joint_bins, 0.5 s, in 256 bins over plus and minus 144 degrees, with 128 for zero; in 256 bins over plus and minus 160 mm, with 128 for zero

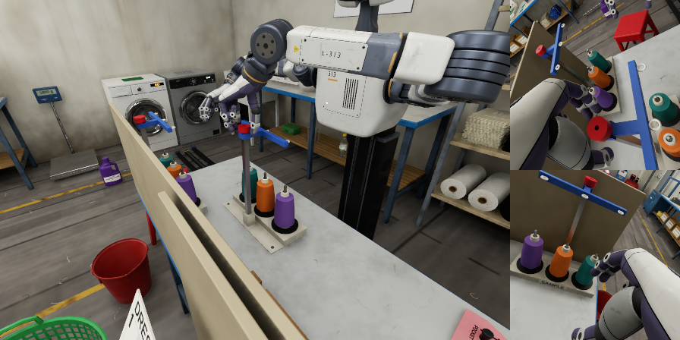R joints 42 92 -38 140 -126 57 -105, 459 -301 238, 25 22 -94, 96 -18 21, 73, tips 15 3 124, 24 91 126, 6 91 125, -10 40 66, -22 39 59. L joints 108 34 -92 93 113 -62 -13, 544 29 315, 0 1 -100, -31 95 1, 48, tips 15 -15 124, 24 -78 125, 6 -78 125, -10 -41 63, -21 -40 56. Torso joints 657. Camera 857 556 535, -48 -73 -49, -82 57 -4

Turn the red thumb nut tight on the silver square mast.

128 128 128 128 128 128 128 195 128 128 128 128 128 128 128 128 128 128 128 128 128 128 128 142 122 114 138 107 126 190 127 128 128 128 128 128 128 128 128 128 128 129 129 128 128 129 127
